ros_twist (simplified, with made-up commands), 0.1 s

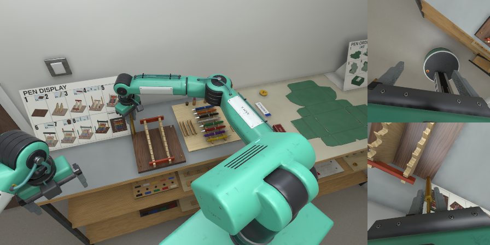R 727 -69 130, 1 1 -100, -28 96 0, 24. L 426 283 331, 0 0 -100, 0 -100 0, 110. Camera 45 200 915, 50 -44 -75, -63 -78 4

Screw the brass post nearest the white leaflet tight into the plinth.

right_twist: {linear: {x: -0.010, y: -0.002, z: -0.002}, angular: {x: -0.04, y: 0.01, z: 0.45}}
right_gripper: {position: 0.024}
left_twist: {linear: {x: 0.000, y: 0.000, z: 0.000}, angular: {x: 0.00, y: 0.00, z: 0.00}}
left_gripper: {position: 0.110}
